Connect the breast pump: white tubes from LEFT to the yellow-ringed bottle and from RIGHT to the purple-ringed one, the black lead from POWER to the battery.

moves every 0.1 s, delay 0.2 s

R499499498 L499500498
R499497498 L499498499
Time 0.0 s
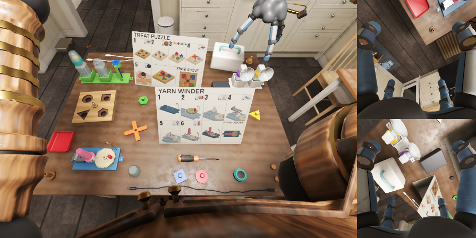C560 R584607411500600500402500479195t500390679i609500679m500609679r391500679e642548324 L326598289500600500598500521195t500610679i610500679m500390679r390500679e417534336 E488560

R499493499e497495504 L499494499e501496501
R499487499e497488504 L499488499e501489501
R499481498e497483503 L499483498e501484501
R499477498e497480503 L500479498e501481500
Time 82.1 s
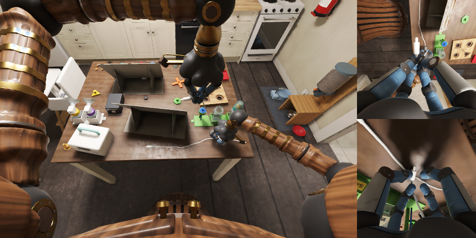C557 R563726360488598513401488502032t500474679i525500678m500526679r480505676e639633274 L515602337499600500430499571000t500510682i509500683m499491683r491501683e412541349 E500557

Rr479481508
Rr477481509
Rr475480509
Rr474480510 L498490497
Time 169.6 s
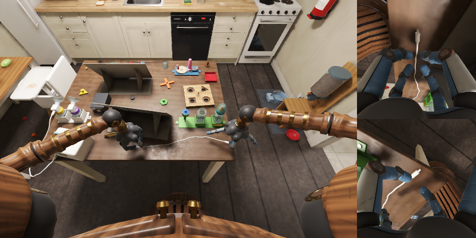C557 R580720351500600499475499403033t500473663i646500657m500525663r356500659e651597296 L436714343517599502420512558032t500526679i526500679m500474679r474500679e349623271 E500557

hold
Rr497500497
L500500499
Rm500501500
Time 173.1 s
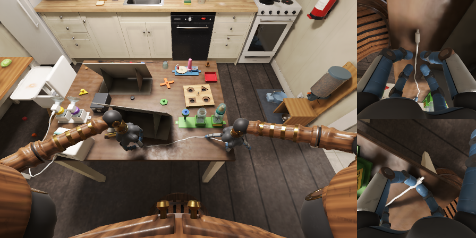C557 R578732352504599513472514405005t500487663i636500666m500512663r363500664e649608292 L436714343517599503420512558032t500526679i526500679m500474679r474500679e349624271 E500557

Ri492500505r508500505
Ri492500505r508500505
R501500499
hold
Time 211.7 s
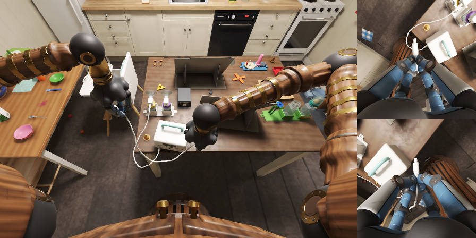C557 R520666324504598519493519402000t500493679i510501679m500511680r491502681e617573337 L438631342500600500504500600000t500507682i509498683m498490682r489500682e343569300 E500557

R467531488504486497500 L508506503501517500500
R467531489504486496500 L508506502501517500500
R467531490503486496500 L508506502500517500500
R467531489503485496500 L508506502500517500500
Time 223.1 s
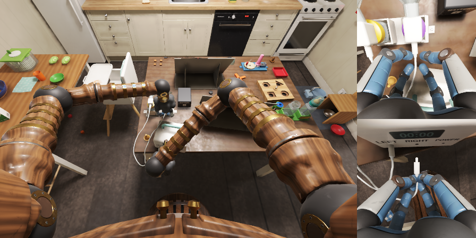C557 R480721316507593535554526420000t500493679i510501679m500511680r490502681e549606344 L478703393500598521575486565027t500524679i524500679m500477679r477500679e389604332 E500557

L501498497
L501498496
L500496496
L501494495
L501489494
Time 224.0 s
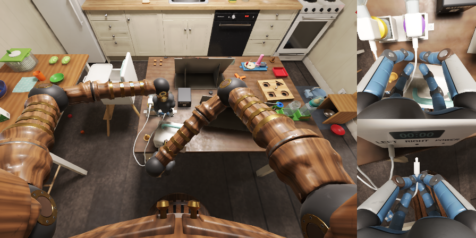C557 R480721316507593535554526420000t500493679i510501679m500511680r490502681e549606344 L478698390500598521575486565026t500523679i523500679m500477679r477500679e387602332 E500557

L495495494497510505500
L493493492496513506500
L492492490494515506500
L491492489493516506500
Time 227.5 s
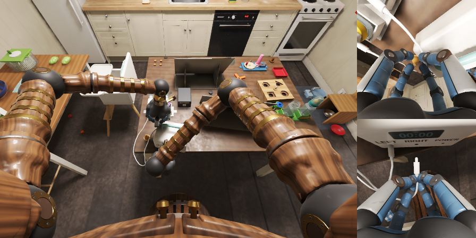C557 R480722317507593535554526420000t500494679i510501679m500511680r490502681e548606345 L466700373484599497599516494023t500520678i523500679m500477679r477500679e389590338 E500557

R504505508496499501500 Lt500511505
R504504507497499500500 L498508499
R502502504 Lt500512505
R501500501499500500500 L498507499
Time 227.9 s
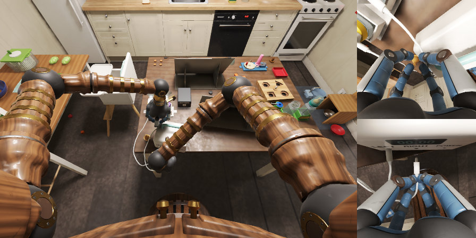C557 R481724320505595530555522420000t500494679i510501679m500511680r490502681e552605346 L466700373484599497599515494023t500520678i523500679m500477679r477500679e389590338 E500557

Lt500513505
hold
hold
R501500500 Lt500513505
R501500502
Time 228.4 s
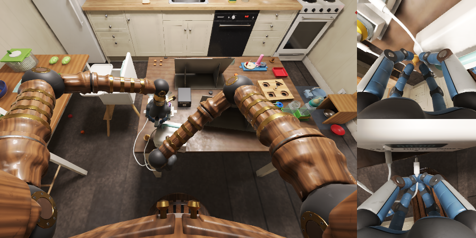C557 R481725320506596529556521420000t500494679i510501679m500511680r490502681e554604346 L466700373484599497599516494025t500522678i523500679m500477679r477500679e389590338 E500557

R502500504 Lt500513506
R502500504
R501500504 Lt500513506
R501499504
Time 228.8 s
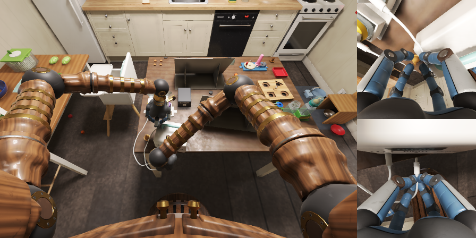C557 R482725322506596529556521420000t500494679i510501679m500511680r490502681e554604346 L466700373484599497599516494025t500522678i523500679m500477679r477500679e389590338 E500557

R502499504
R502500504 Lt500514506
R501500504
R501500504 Lt500514507
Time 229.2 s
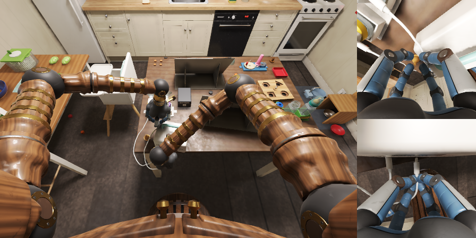C557 R482725324506596529556521420000t500494679i510501679m500511680r490502681e555603347 L466700373484599497599516494025t500522678i523500679m500477679r477500679e389590338 E500557

R502499505
R501500499
R501500499 Lt500514506
hold
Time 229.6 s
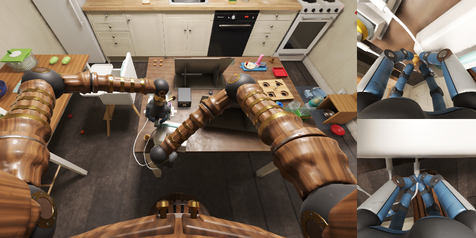C557 R482725325505596528556521420000t500494679i510501679m500511680r490502681e556602347 L466700374484599497599516494025t500522679i523500679m500477679r477500679e389590339 E500557

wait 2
Lt500514505
Rt500522485i468499476m500466475r536498473
R500500499
R500499498
hold
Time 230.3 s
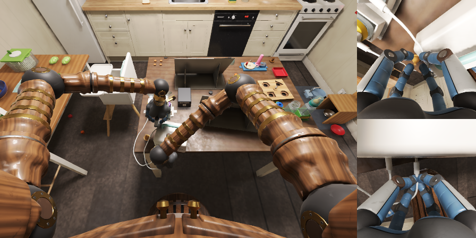C557 R482725324506596529556521420000t500494679i510501679m500511680r490502681e555603347 L466700373484599497599516494025t500522678i523500679m500477679r477500679e389590338 E500557

R501498499i467499476m500465475
R501498501t500523484i467499475m500465474r537498472
R501499503i466499475m500464474
R502500504t500524484i465499474m500463473r538498471 Lt500513506
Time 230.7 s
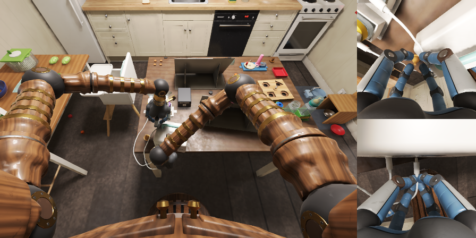C557 R482724324506596529556521420000t500494679i510501679m500511680r490502681e555603347 L466700373484599497599516494025t500522678i523500679m500477679r477500679e389590338 E500557

R502499504t500524483i465499473m500463472r539498470
Rt500525482i463499471m500461470r540498468
R501500503
hold
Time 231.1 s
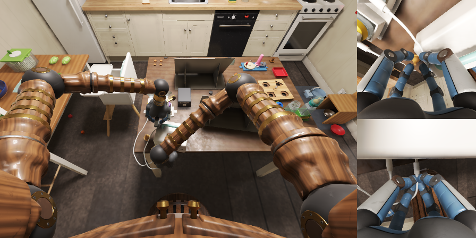C557 R482724325505596528556521420000t500494679i510501679m500511680r490502681e556602347 L466700373484599497599516494025t500522678i523500679m500477679r477500679e389590338 E500557

hold
hold
R502499505
R502499508 Lt500512506
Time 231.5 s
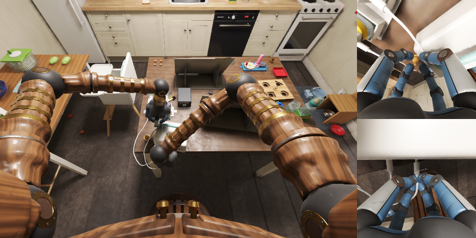C557 R482724325505596528556521420000t500494679i510501679m500511680r490502681e556602347 L466700374484599497599516494025t500522678i523500679m500477679r477500679e389590338 E500557

R502500508
R503500508r540497469
R503499509 Lt500512505
R503499509
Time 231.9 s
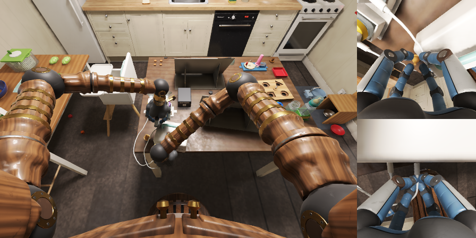C557 R482724326505596528556520420000t500495678i511503680m501512681r490503681e556602348 L466700374484599497599516494025t500522679i523500679m500477679r477500679e389590339 E500557

R503500509
R503500508
R503499508
R503499509
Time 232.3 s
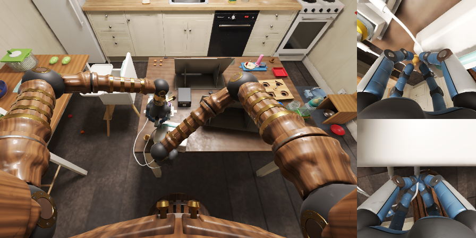C557 R482724328505596528556520420000t500495678i511503680m501512681r490503681e557601348 L466700374484599497599516494025t500522678i523500679m500477679r477500679e389590339 E500557

R504499510
R504499510
hold
hold
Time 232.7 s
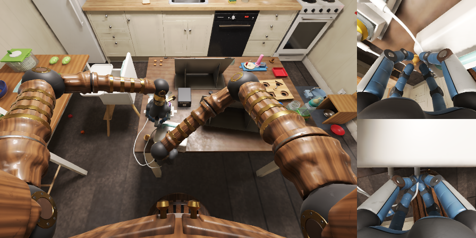C557 R483724328505596528556520420000t500495678i511504680m501512681r490503681e557601348 L466700374484599497599516494025t500522679i523500679m500477679r477500679e389590339 E500557

R503500508
R503500506
R503499505
R502499505
R502500505 Lt500511505
hold
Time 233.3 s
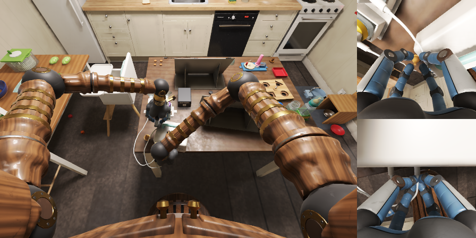C557 R483724328505596528556520420000t500495678i511504680m501512681r490503681e557601348 L466700374484599497599516494025t500522678i523500679m500477679r477500679e389590339 E500557

R503499505
hold
hold
R502499502
R502499500 Lt500511504
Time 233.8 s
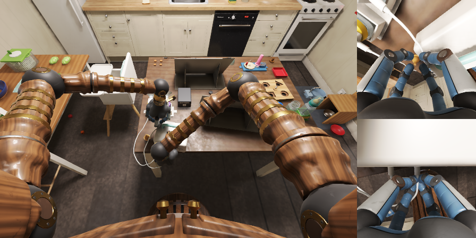C557 R482724328505596528556520420000t500495678i511504680m501512681r490503681e557601348 L466700374484599497599516494025t500522678i523500679m500477679r477500679e389590339 E500557

R501500499
R501500498
R501499498
Rt500520487i469497478m499467477r533497476 Lt500512506
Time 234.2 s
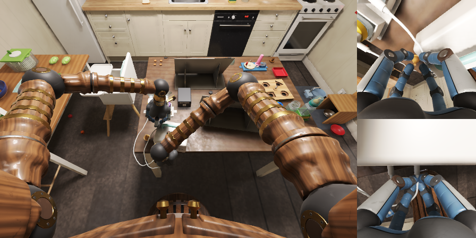C557 R482724327505596529556521420000t500494678i511503680m501512681r490503681e556601347 L466700373484599497599516494025t500522677i523500679m500477679r477500679e389590338 E500557

Rt500514492i477497486m499475485r525497484
Rt500512493i480497488m499479487r522497487
Rt500512493i480497488r521497487 Lt500515506i503500500m500497500r497500500
Rt500506495i487497491m499486490r514497490
Rt500493499i501497496m499500496r499497496 Lt500516506
Rt500483501i510498498m499510498r489497497
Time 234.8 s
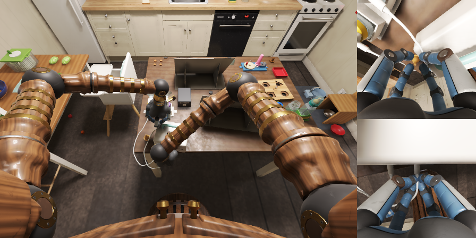C557 R482724326506596529556521420000t500493679i511503681m501512681r490503681e556602347 L466700373484599497599516494025t500522678i523500679m500477679r477500679e389590338 E500557

Rt500486500i512498500m500511500r489499499 Lt500516506
Rt500490500i511499501m500509501 L500507499t500516506
Rt500498500i506500501r495500501 Lt500516506
Ri501500500 Lt500516506
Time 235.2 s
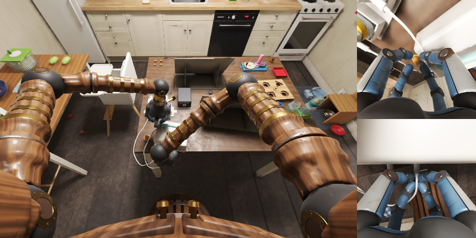C557 R482724326506596529556521420020t500479679i519500678m500518678r482500678e556602347 L466700373484599497599516494029t500523678i525500679m500474679r475500679e389590338 E500557

Rt500501500i499500500
Lt500516506
R501500499 Lt500517506
R501499498
R500498497 Lt500517507
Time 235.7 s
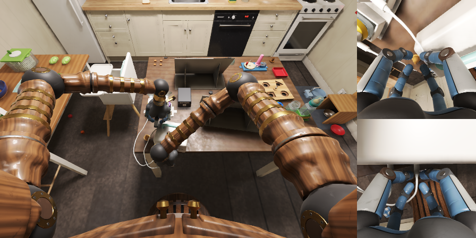C557 R482724327506596529556521420026t500477679i523500679m500523679r477500679e556601347 L466700373484599497599516494030t500524677i525500679m500474679r474500679e389590338 E500557

R500497496 L501505499
R500495495 L501502499
R500489494 L501497499
R500485493 L502492499t500515506
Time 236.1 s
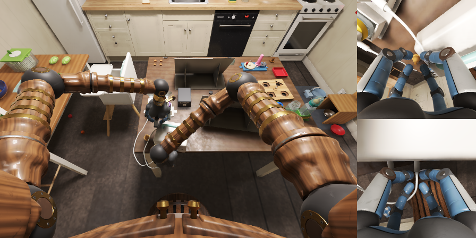C557 R482723325506596529556521420026t500477679i523500679m500523679r477500679e556601347 L465700373484599497598516494031t500525678i525500679m500474679r474500679e389589338 E500557

R503488495500501501500 L503491498501498500500
R507491496500503501500 L501492497501496500500t500505502
R511489497500505501500 L496492497501492500500t500498500
R514486498499506502500 L493490497502488500500t500491497
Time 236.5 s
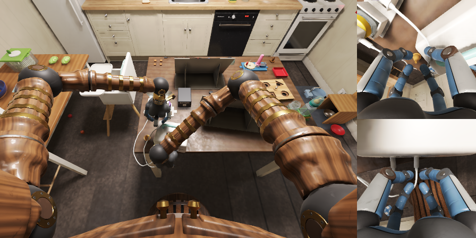C557 R483718323505596529555521419026t500477679i523500679m500523679r477500679e557599347 L465697373483599497599516496045t500539684i525500679m500474679r474500679e388588337 E500557

R517483499498508503500 L491487496503485500500t500489496
R520480499498509503500 L491486495503484500500t500491496
R521480499499509502500 L492486494502483500500t500495498
R522480500499509502500 L492486492502483499500
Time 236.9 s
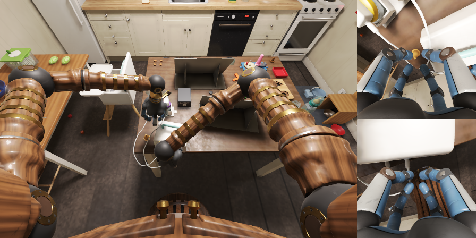C557 R489711322504596526545521413026t500477679i523500679m500523679r477500679e566597348 L462692372484599497597516515035t500529681i525500679m500474679r474500679e384586336 E500557

R522480501498509503500 L492486491502483499500
R522481502498510503500 L492487490502483500500e487502491
R522482502498510502500 L493487489502483500500e488503491
R522481503498509502500 L493487488502483500500e488501491
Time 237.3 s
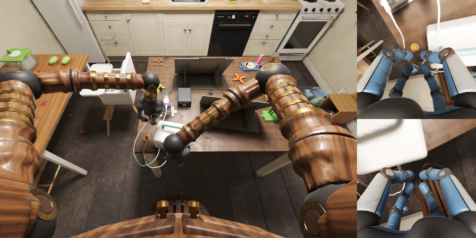C557 R498702323503597523531521407026t500477679i523500679m500523679r477500679e579592348 L458686369486599497590514541032t500526679i525500679m500474679r474500679e377585332 E500557

R522481504499509502500 L493487488502483500500e488500491
R521484503499509502500 L494489488502484500500
R513490502499506501500 L496493492501490500500
hold
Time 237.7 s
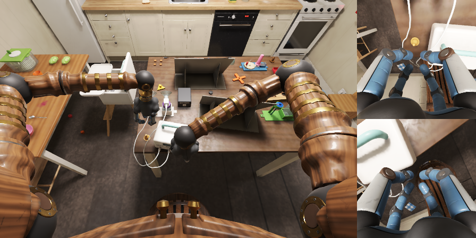C557 R508694325503598521516520403026t500477679i523500679m500523679r477500679e594587345 L454681364488599497576511564032t500526679i525500679m500474679r474500679e370585327 E500557

hold
hold
hold
hold
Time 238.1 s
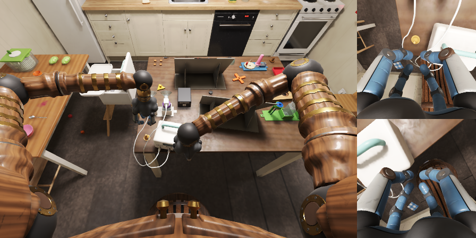C557 R510692325503598520513519403026t500477679i523500679m500523679r477500679e598586344 L453679363488599497573511568032t500526679i525500679m500474679r474500679e368585325 E500557

hold
R500500498 L500499498
R500500498
hold
hold
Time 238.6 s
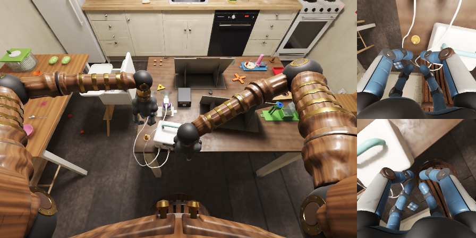C557 R509692325503598520513519403026t500477679i523500679m500523679r477500679e598586344 L453679363488599497573511568032t500526679i525500679m500474679r474500679e368585325 E500557

R511492502499504501500 L499491495501493499500
R520484504498508501500 L496483490503486498500
R524481504498510502500 L495481488503483498500
R523481504498510502500 L493484489502482499500
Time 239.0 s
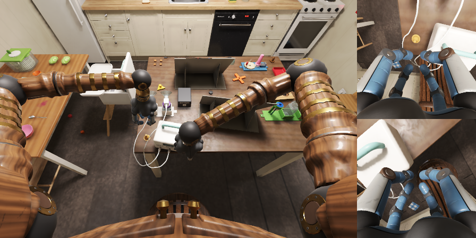C558 R512690326504598518509518402026t500477679i523500679m500523679r477500679e601585343 L453677361489599497567509573032t500526679i525500679m500474679r474500679e367585324 E500557

R522481505498509502500 L492487490501483500500
R522482505498509502500 L492488491501483500500
R522482505498510502500 L492487490502483499500
R522482505498510501500 L492487490502483499500e490504488
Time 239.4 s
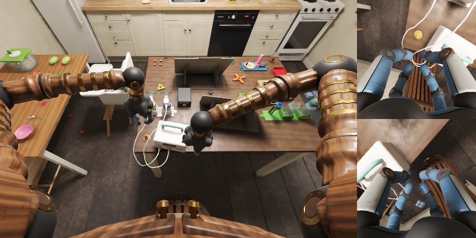C557 R522682329503599515494515401026t500477679i523500679m500523679r477500679e614578338 L449670357492600498546505589032t500526679i525500679m500474679r474500679e361584319 E500557

R522482504498510501500 L492487489501483500500e491505489
R522482503498510501500 L493487489501483499500
R522482504499509501500 L493487489501483499500
R522482504499509501500 L492487489501483500500
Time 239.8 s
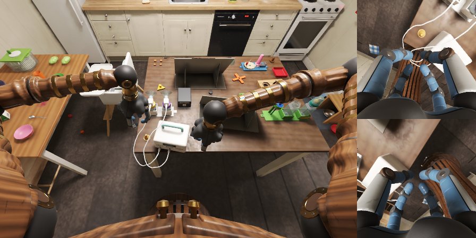C557 R532674331502599512478512403026t500477679i523500679m500523679r477500679e627572330 L446665353493600499520502598032t500526679i525500679m500474679r474500679e356585313 E500557

R522481504498510501500 L492487490500483500500
R521482504497510501500 L492487489500483499500
R521482504498510501500 L492487490501483499500
R521481504498510501500e517483480 L492487490501483499500
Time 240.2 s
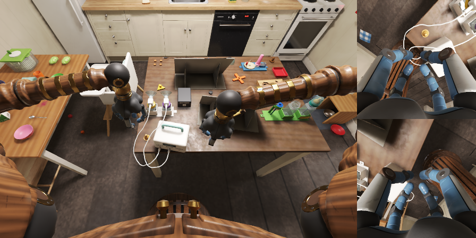C557 R541665333502600509464509407026t500477679i523500679m500523679r477500679e638565322 L442659349495600499494501600032t500526679i525500679m500474679r474500679e351585307 E500557

R521481503498509501500e516482480 L492487490500483499500
R522482504498509501500 L491487490500483499500
R522482503498510501500 L491487491500483499500
R521481504498510500500 L491486491501483500500
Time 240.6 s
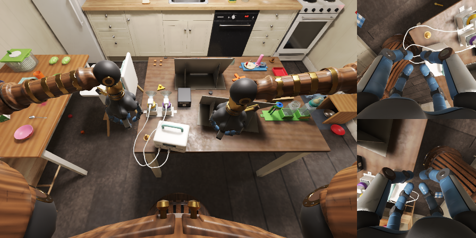C557 R551657335501600505450505413026t500477679i523500679m500523679r477500679e646557312 L438653345497600499467500595032t500526679i525500679m500474679r474500679e347585301 E500557

R521482504498510500500 L492487490500483500500
R521483504498509501500 L492487491500483499500
R519484504498508501500 L493488492500485499500
R516486503498507500500 L494490492500487499500
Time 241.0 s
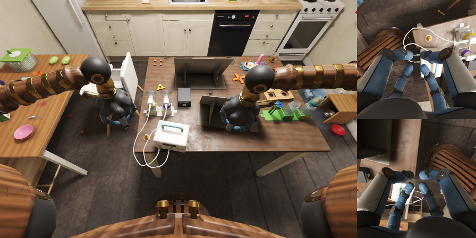C557 R560649337500600502437502422026t500477679i523500679m500523679r477500679e653552302 L434647341498600500443499582032t500526679i525500679m500474679r474500679e343584296 E500557

R512490502499505500500 L495493494500491499500
R507494501500504500500e501493496 L496496496500495500500
R503497500e499495501 Le501503501
L500499499500499500500
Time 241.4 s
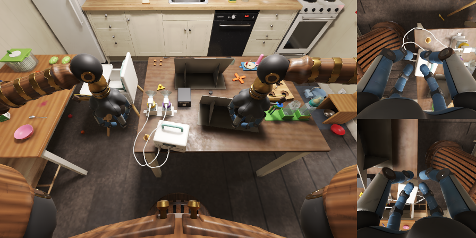C557 R566644339499600500430500428026t500477679i523500679m500523679r477500679e657548295 L432644339500600500430500571032t500526679i525500679m500474679r474500679e340584291 E500557

hold
hold
hold
B500498500
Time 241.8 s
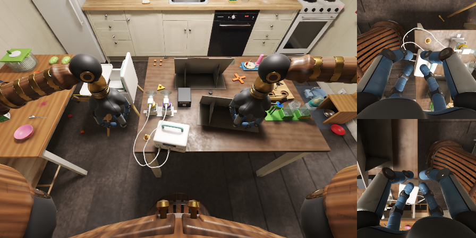C557 R567643339500600500430500429026t500477679i523500679m500523679r477500679e657547294 L432644339500600500429500570032t500526679i525500679m500474679r474500679e340585290 E500557

B499494501
B499490502
B499487503
B498483503
B497479504
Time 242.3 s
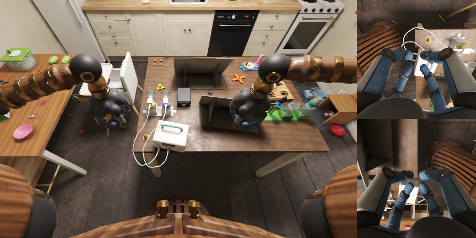C557 R567643339500600500430500429026t500477679i523500679m500523679r477500679e658547294 L432644339500600500429500570032t500526679i525500679m500474679r474500679e341585290 E500557

B497475505
R502500498500500500500 B497471506
B497468506
B496465507
